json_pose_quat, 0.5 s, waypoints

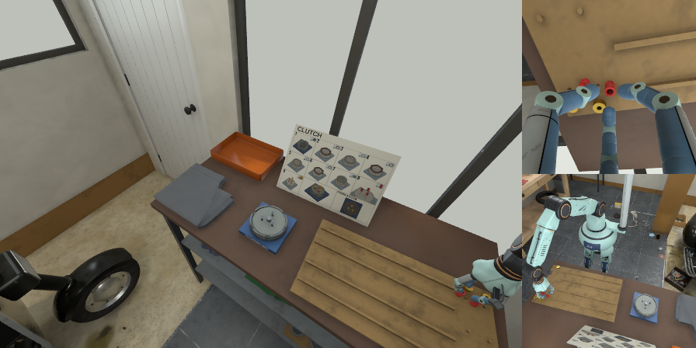R 582 -134 59, 0 0 -100, 58 82 0, 28, tips 0 -22 147, 19 11 146, -19 11 147. Base. Camera 36 256 776, 59 40 -70, 56 -83 0
{"arm": {"position": [0.582, -0.134, 0.059], "rotation": [0.001, -0.302, -0.953, 0.000], "gripper": 0.028, "thumb": [0.000, -0.022, 0.147], "index": [0.019, 0.011, 0.146], "middle": [-0.019, 0.011, 0.147]}, "base": [0.000, 0.000, 0.000]}

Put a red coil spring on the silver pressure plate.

{"arm": {"position": [0.586, -0.133, 0.056], "rotation": [0.000, -0.325, -0.946, 0.000], "index": [0.019, 0.011, 0.147]}}
